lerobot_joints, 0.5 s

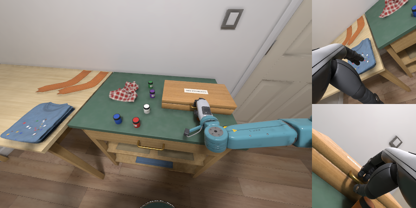R joints 81 58 -106 133 -20 -92 107, 534 -264 68, 64 -17 -75, 72 -19 67, 18, tips 15 30 124, 21 63 126, 4 64 126. L joints -22 57 80 133 87 -101 10, 312 474 200, 0 0 -100, -100 0 0, 96, tips 15 12 123, 21 -106 124, 4 -106 125. Torso joints 211. Base. Head -7 45. Camera 190 -10 467, 71 -9 -70, -12 -99 0
{"right_j1.pos": 81.2, "right_j2.pos": 58.0, "right_j3.pos": -105.9, "right_j4.pos": 132.8, "right_j5.pos": -20.0, "right_j6.pos": -92.4, "right_j7.pos": 106.7, "right_grip.pos": 19, "right_thumb_x.pos": 15.1, "right_thumb_y.pos": 30.4, "right_thumb_z.pos": 124.4, "right_index_x.pos": 21.2, "right_index_y.pos": 63.2, "right_index_z.pos": 125.7, "right_middle_x.pos": 4.1, "right_middle_y.pos": 63.7, "right_middle_z.pos": 125.6, "left_j1.pos": -22.2, "left_j2.pos": 56.5, "left_j3.pos": 80.4, "left_j4.pos": 132.9, "left_j5.pos": 86.6, "left_j6.pos": -101.2, "left_j7.pos": 9.9, "left_grip.pos": 100, "left_thumb_x.pos": 15.2, "left_thumb_y.pos": 12.0, "left_thumb_z.pos": 123.1, "left_index_x.pos": 21.2, "left_index_y.pos": -105.6, "left_index_z.pos": 124.2, "left_middle_x.pos": 4.1, "left_middle_y.pos": -106.2, "left_middle_z.pos": 125.3, "t1.pos": 211.2, "forward.pos": 0.0, "left.pos": 0.0, "turn_left.pos": 0.0, "pan.pos": -7.0, "tilt.pos": 44.7}

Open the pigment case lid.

{"right_j1.pos": 80.4, "right_j2.pos": 57.5, "right_j3.pos": -105.8, "right_j4.pos": 130.1, "right_j5.pos": -20.6, "right_j6.pos": -90.4, "right_j7.pos": 107.7, "right_grip.pos": 17, "right_thumb_x.pos": 15.1, "right_thumb_y.pos": 31.9, "right_thumb_z.pos": 124.4, "right_index_x.pos": 21.2, "right_index_y.pos": 61.2, "right_index_z.pos": 125.7, "right_middle_x.pos": 4.1, "right_middle_y.pos": 61.7, "right_middle_z.pos": 125.6, "left_j1.pos": -22.2, "left_j2.pos": 56.5, "left_j3.pos": 80.4, "left_j4.pos": 132.9, "left_j5.pos": 86.6, "left_j6.pos": -101.2, "left_j7.pos": 9.9, "left_grip.pos": 100, "left_thumb_x.pos": 15.2, "left_thumb_y.pos": 12.0, "left_thumb_z.pos": 123.1, "left_index_x.pos": 21.2, "left_index_y.pos": -105.6, "left_index_z.pos": 124.2, "left_middle_x.pos": 4.1, "left_middle_y.pos": -106.2, "left_middle_z.pos": 125.3, "t1.pos": 211.2, "forward.pos": 0.1, "left.pos": 0.0, "turn_left.pos": 0.0, "pan.pos": -6.8, "tilt.pos": 44.7}
